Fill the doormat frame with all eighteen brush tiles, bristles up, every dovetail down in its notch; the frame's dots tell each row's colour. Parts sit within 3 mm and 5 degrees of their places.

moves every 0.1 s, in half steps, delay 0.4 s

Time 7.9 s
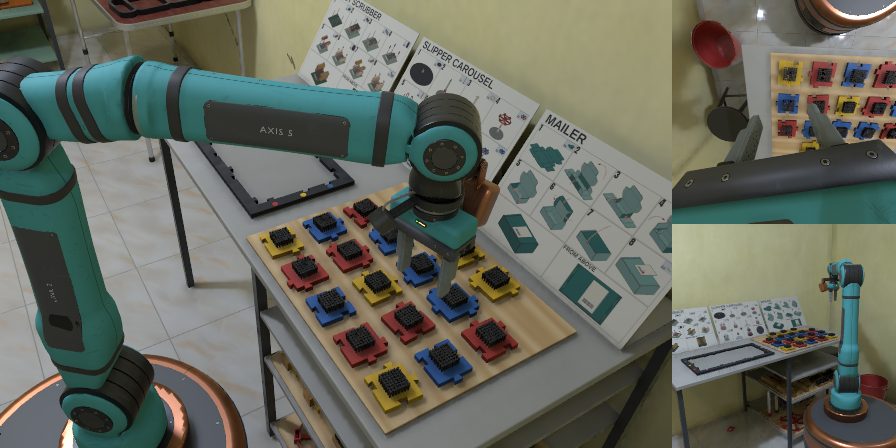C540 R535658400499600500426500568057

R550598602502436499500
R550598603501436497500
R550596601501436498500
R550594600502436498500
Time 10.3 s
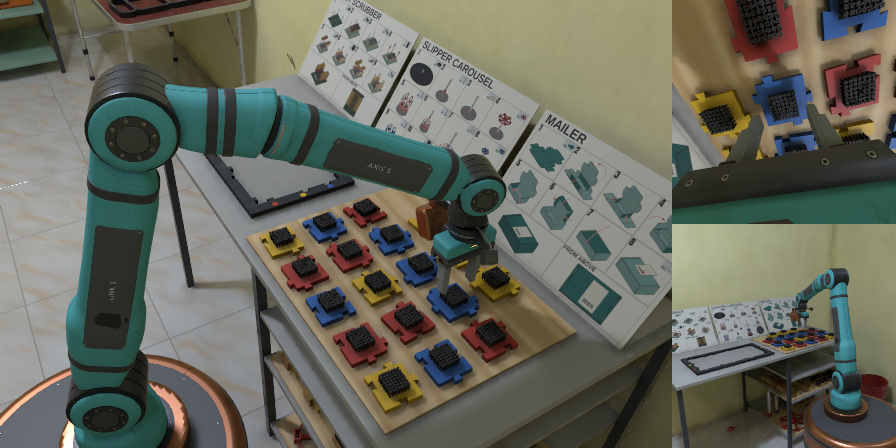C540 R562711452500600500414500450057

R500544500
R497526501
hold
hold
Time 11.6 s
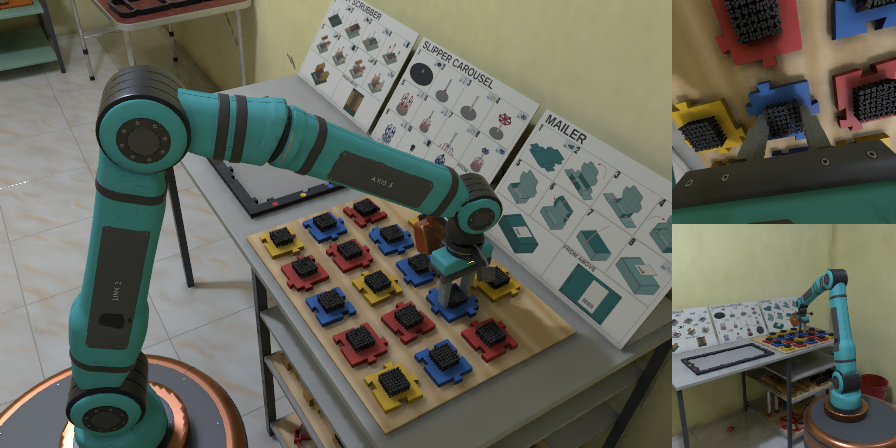C540 R562721452500600500414500449041

hold
hold
hold
R497474501
R493452508500502500500
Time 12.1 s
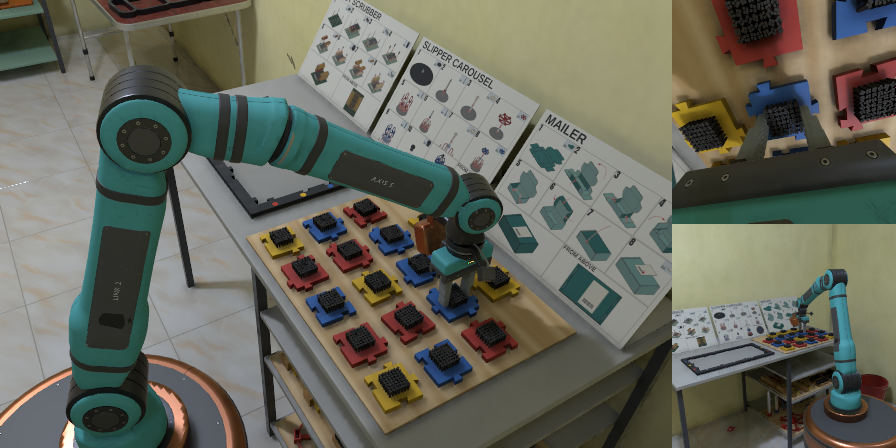C540 R562721452500600500414500449041

R477432535500504500500
R456430567500508500500
R437444600500512500500
R422464622500518500500
R417482635502524501500
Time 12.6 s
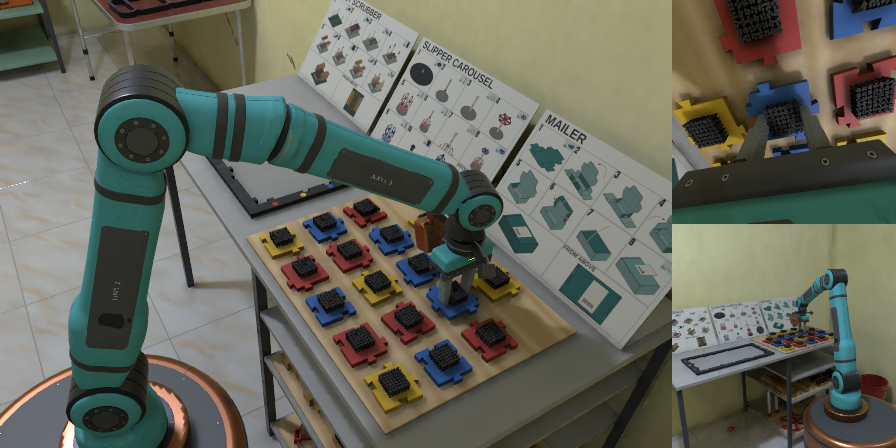C540 R562719452500600500414500449041

R413492638502528501500
R413496638502532501500
R412498639503536499500
R411498639503538499500
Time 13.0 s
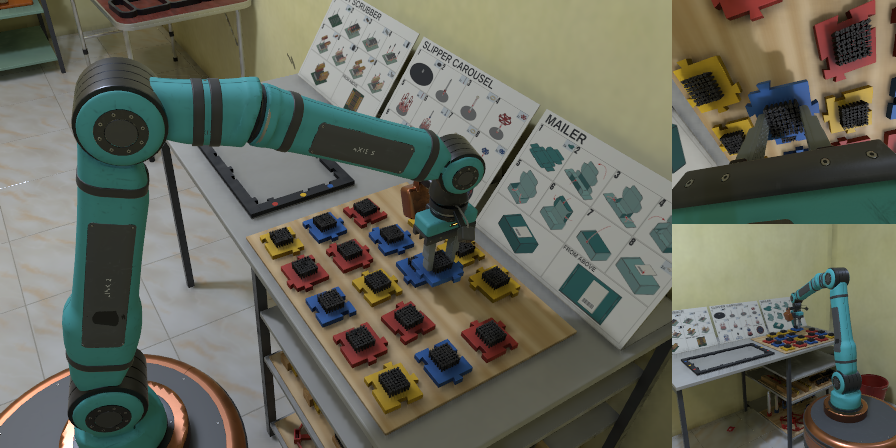C540 R555709464500600499411500454041

R410498638502538501500
R411498638502538500500
R412498639502538500500
R412500639502540500500
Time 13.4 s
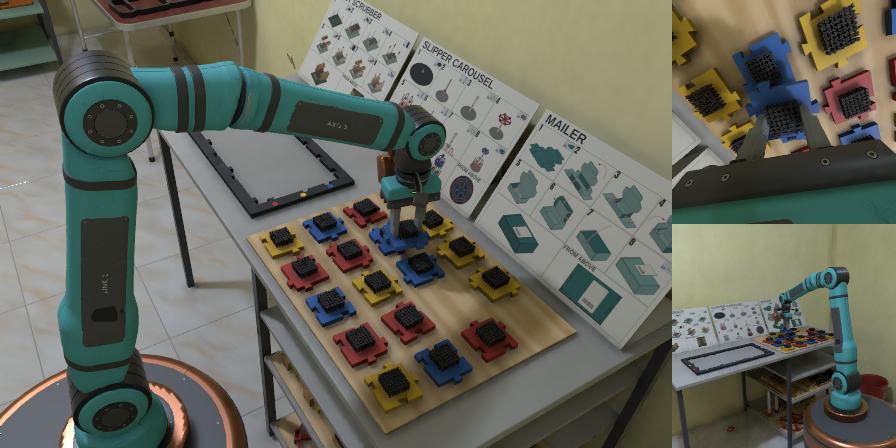C540 R541708487500600499405500469041

R412500639502540500500
R413500638502540500500
R413498638502538500500
R412498638502538502500
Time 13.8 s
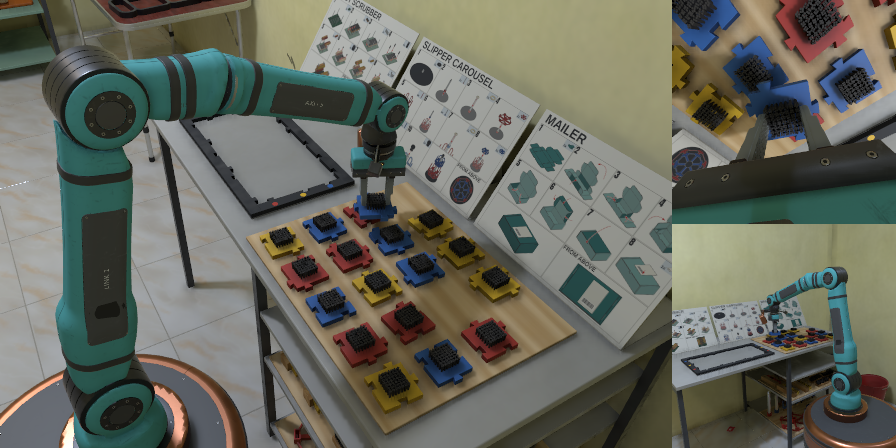C540 R526707511500600499400500492041

R413498638502538502500
R414500638502538501500
R413498639502538501500
R412500639503538501500
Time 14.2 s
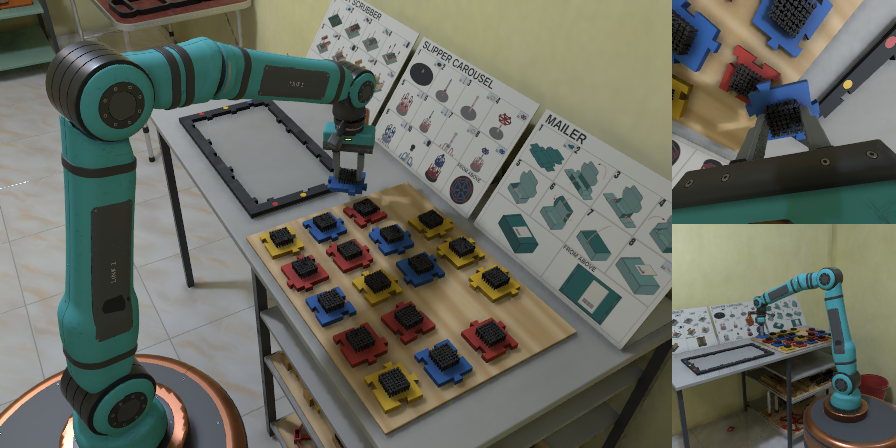C540 R509708537501600499402501518041

R413498637500540500500
R412500638500540500500
R413498638501540502500
R414498638503538501500
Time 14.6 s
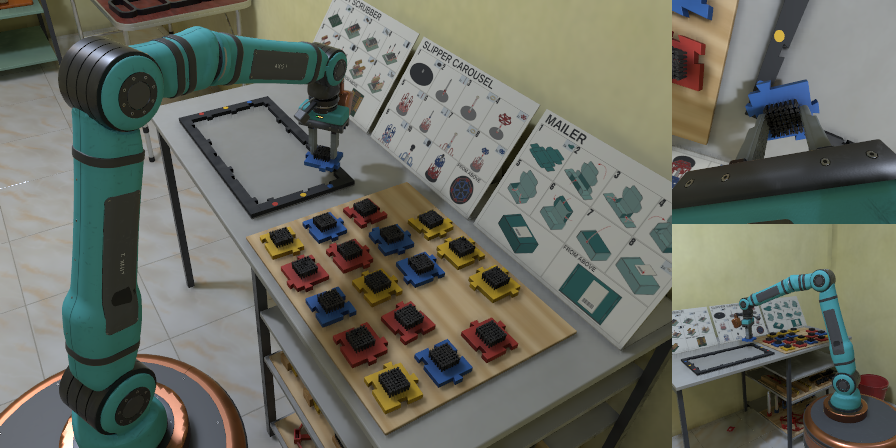C540 R495708561500600499408501539041

R415498636503538500500
R414498637503538500500
R414498636501536501500
R415500637501532501500
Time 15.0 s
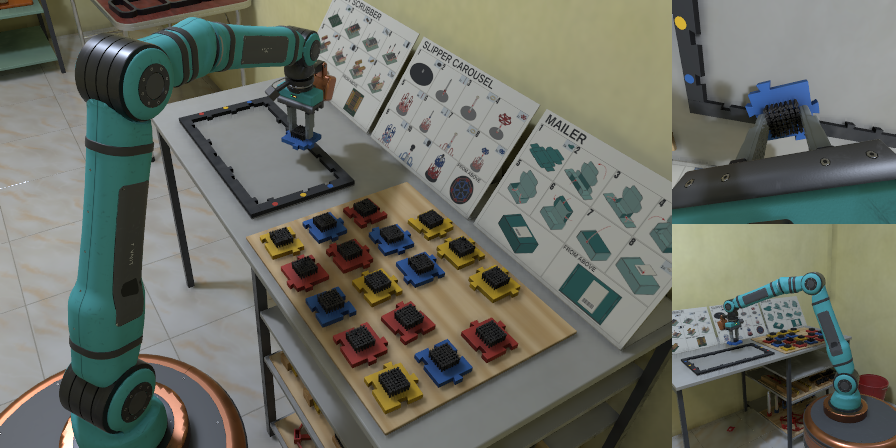C540 R480708585500600499420501560041

R416502633502528501500
R422506624500522500500
R429510611502516501500
R442520591502510501500
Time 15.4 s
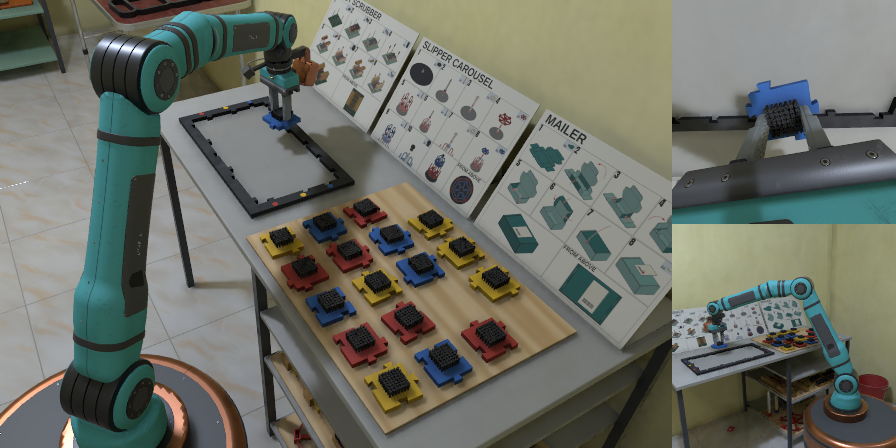C540 R465708608500600500435501576041

R455530571502506501500
R474538543
R487538518
R496526502
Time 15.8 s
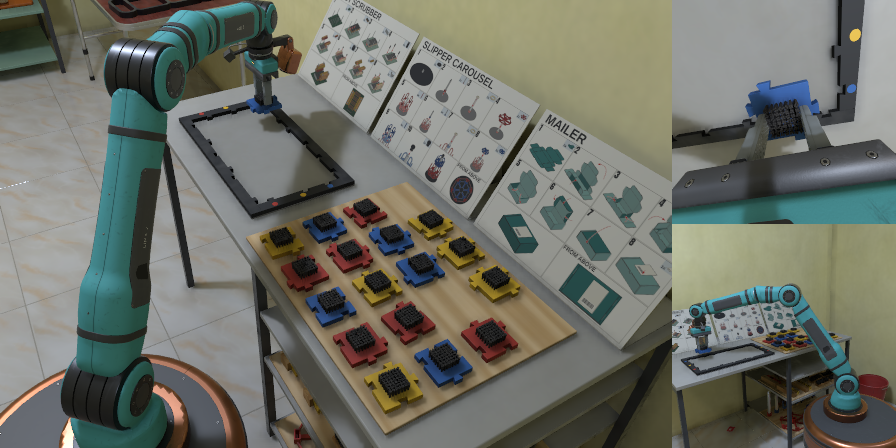C540 R452709631500600499447501585041

hold
hold
hold
hold
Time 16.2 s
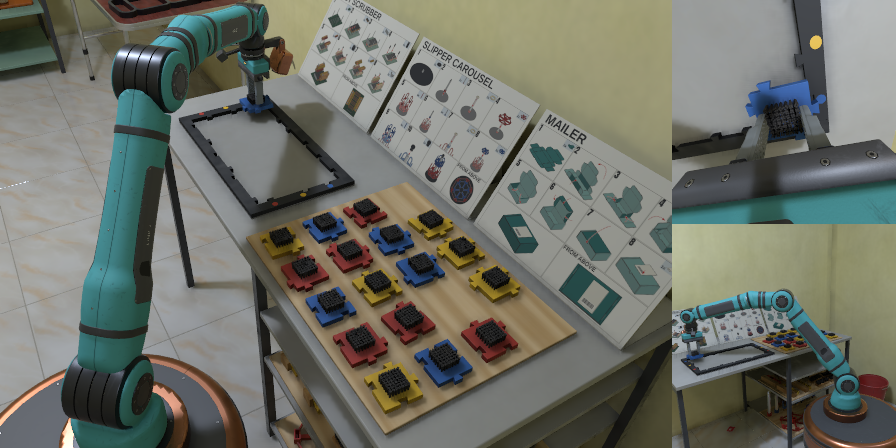C540 R446715640500600499449501586041

hold
hold
R500496496
hold
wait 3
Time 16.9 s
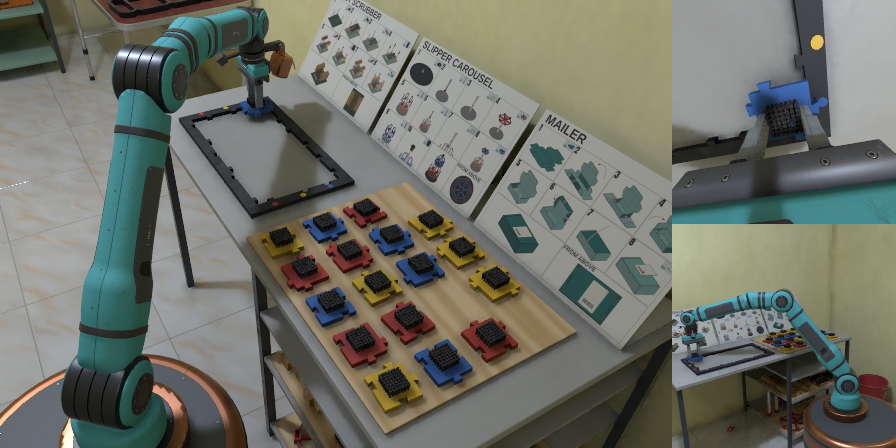C540 R446717640500600500449500586041

R501496498
R503498499
R504502498
R502506497
R501510498
R499510497
R499512497
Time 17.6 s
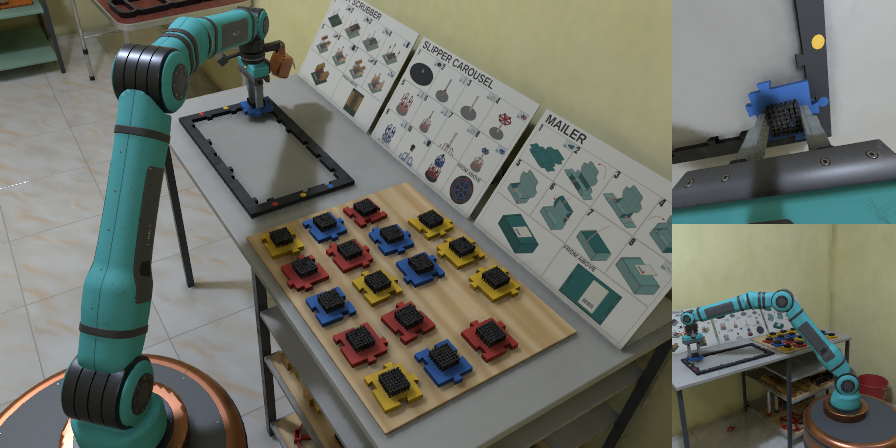C540 R446717640500600500449500586041

R499510497
R499510497500502500500
R501508498
R499506497
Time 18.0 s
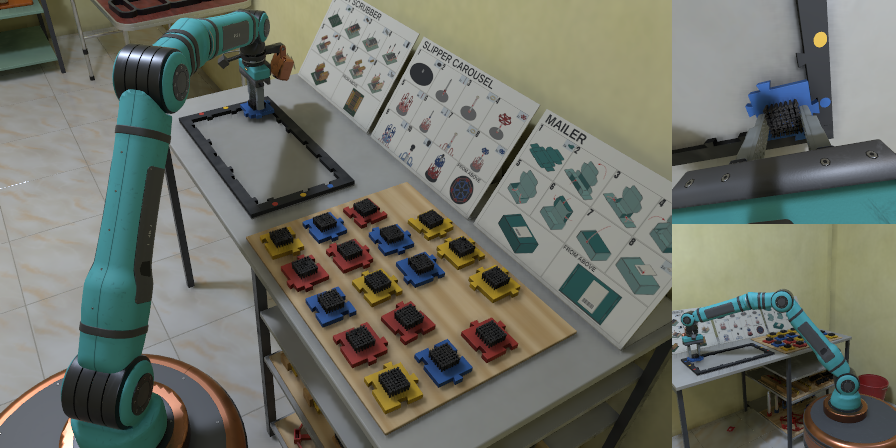C540 R446719640500600500449500586041

hold
R499500497
hold
hold
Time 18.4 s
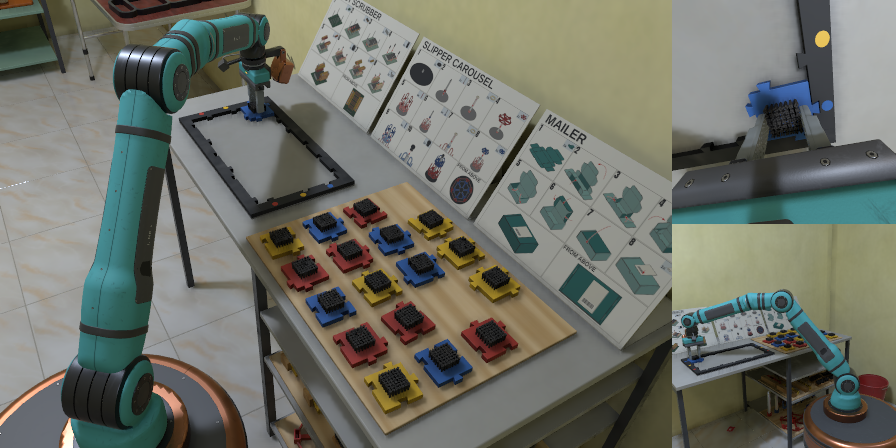C540 R446721640500600500449500586041

R499496497
hold
hold
hold
R499496497500500500517
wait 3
R501492498
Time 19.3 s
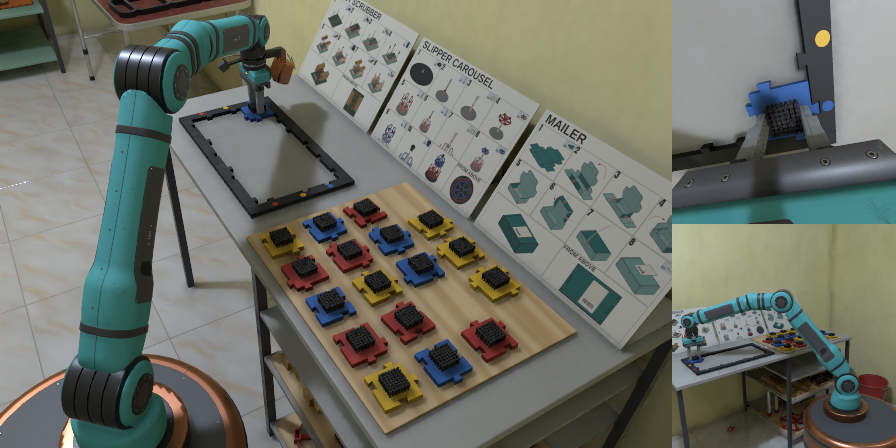C540 R446722640500600500450500586041

R500472496
R502452485500498500500
R509438449501494498500
R517440408501486498500
R525454368500478500500
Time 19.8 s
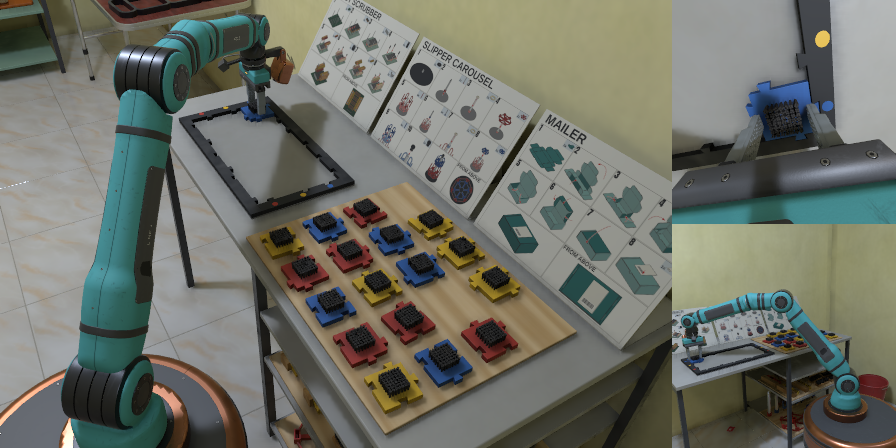C540 R446721640500600500450500586058

R530472347500468500500
R533488338500460500500
R531494336500452500500
R531496334500450500500
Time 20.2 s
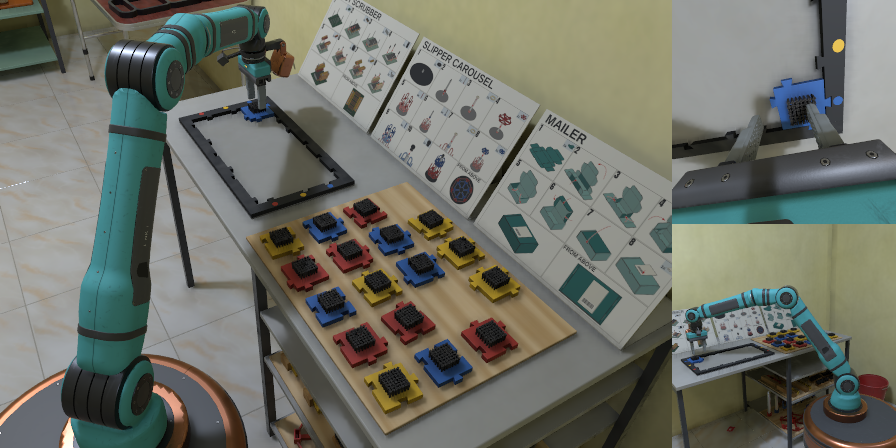C540 R448714633500600500447500585058

R531496333500448500500
R532496332500448500500
R531496333497448500500
R532496335497448499500
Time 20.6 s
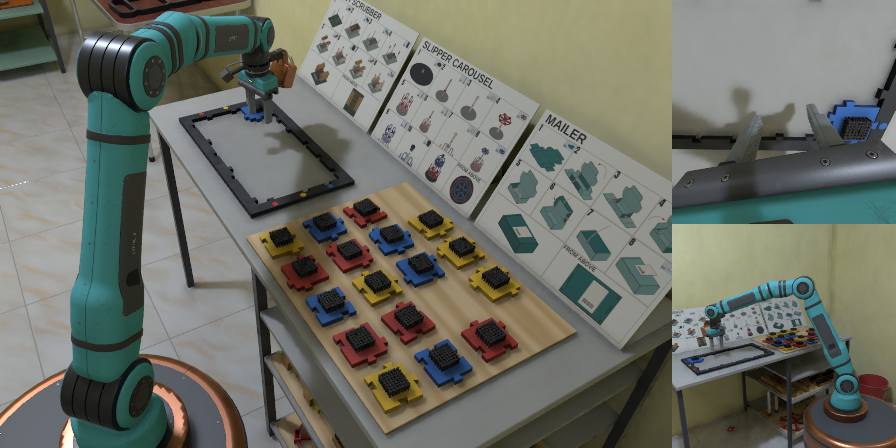C540 R453711607500600500429500571058

R532498335497448499500
R532496333500448500500
R531496334500448500500
R531496334500448500500
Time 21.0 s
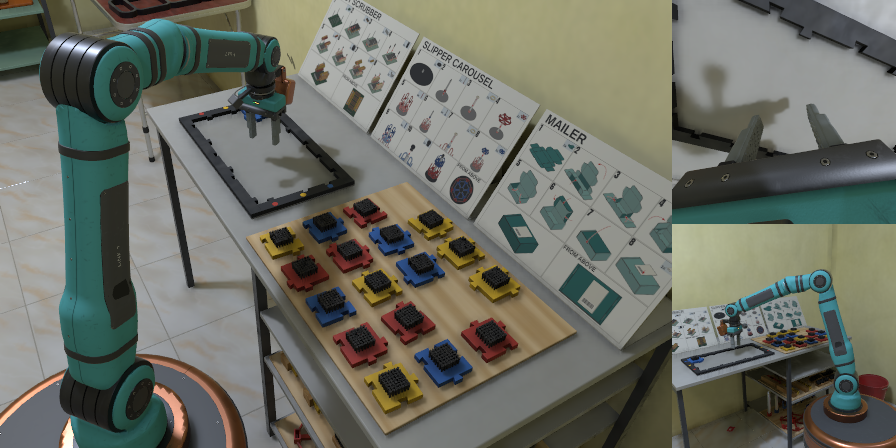C540 R458710579500600501411500546058

R532498335498448498500
R532498335498450498500
R531498338498450498500
R529498348498450500500
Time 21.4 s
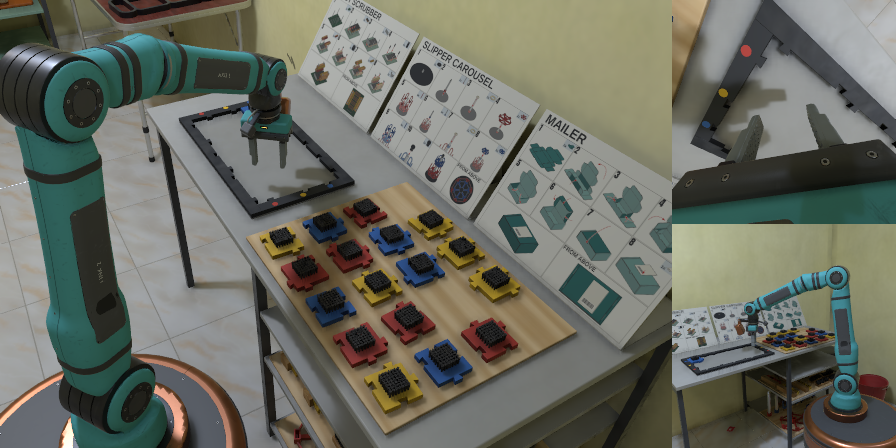C540 R464710547500600501401500512058

R526500360498452500500
R525502381498458500500
R520506401498466499500
R515510426498476499500
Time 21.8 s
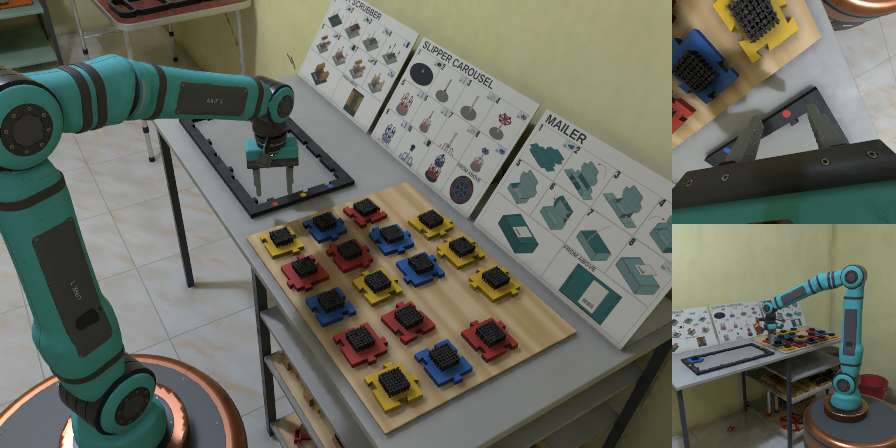C540 R470710519500600501402500482058

R510512448498484499500
R508510470
hold
hold
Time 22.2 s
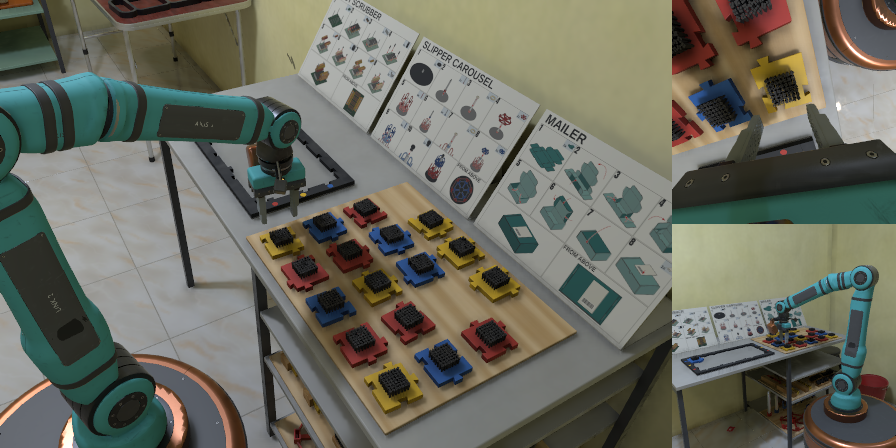C540 R474712499500600501409500458058

hold
hold
hold
hold
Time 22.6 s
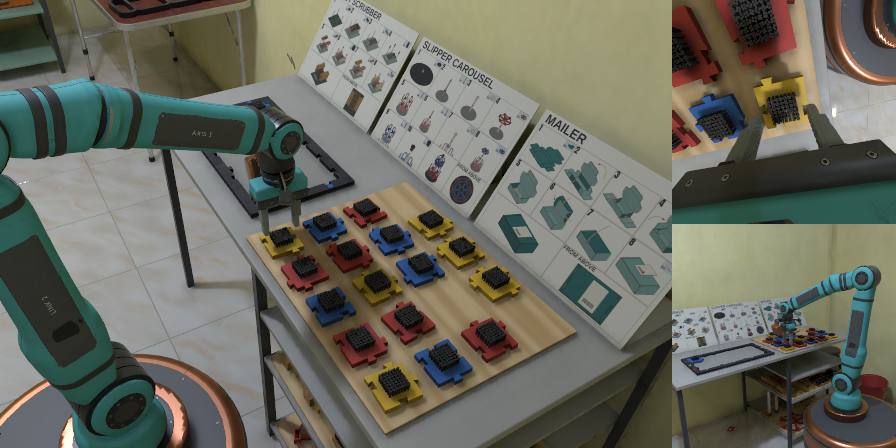C540 R475713494500600500411500454058

R497498501
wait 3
R501518498
R501536498
R501544498
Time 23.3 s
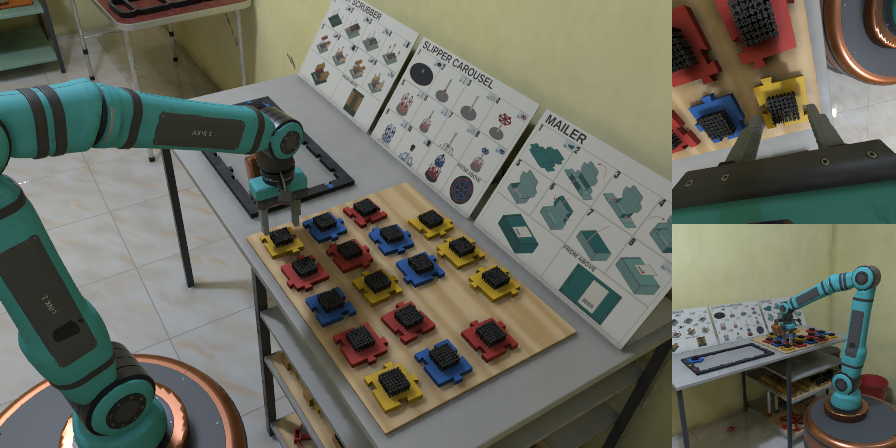C540 R475713494500600500411500454058

R498536499
R498520499
hold
hold
R498498499500498500460
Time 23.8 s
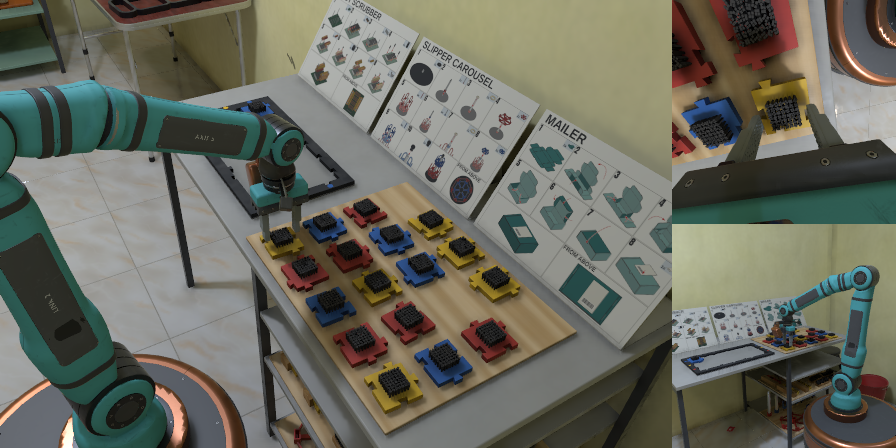C540 R475718494500600500411500454058

R498498499500498500460
R498498499500500500460
R498498499500500500490
R500498500500500500490
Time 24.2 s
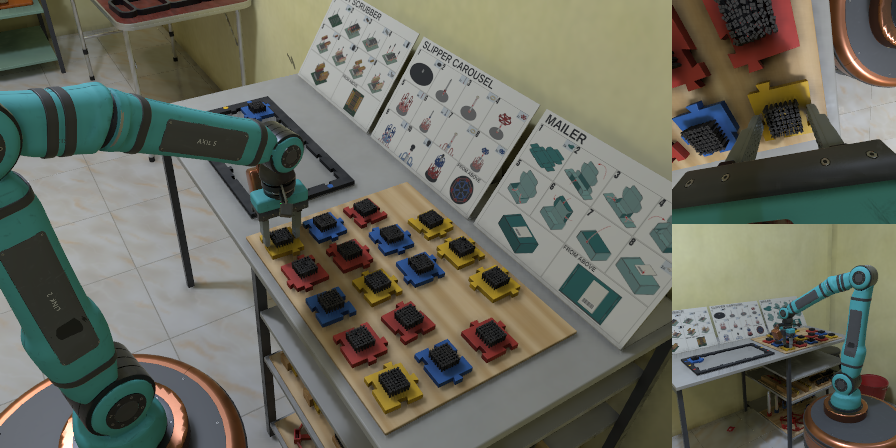C540 R475721494500600500411500454058

R500498500500500500490
hold
hold
hold
hold
